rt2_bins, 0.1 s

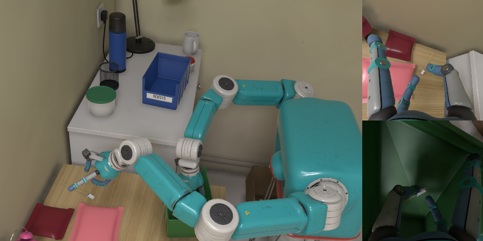R 422 114 26, -13 7 -99, -97 21 14, 20, tips 0 -17 123, 94 0 110, 0 17 123, -94 0 110. L 731 203 170, 66 -18 -73, 63 -41 66, 24, tips 0 19 123, 92 0 112, 0 -18 123, -96 0 108. Camera 439 1081 1068, 4 -80 -59, -99 -11 9

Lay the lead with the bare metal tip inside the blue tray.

0 128 131 137 130 128 128 213 128 128 128 128 128 128 128 128 128 128 128 128 128 128 128 128 128 128 207 128 128 128 128 128 128 128 128 128 128 128 128
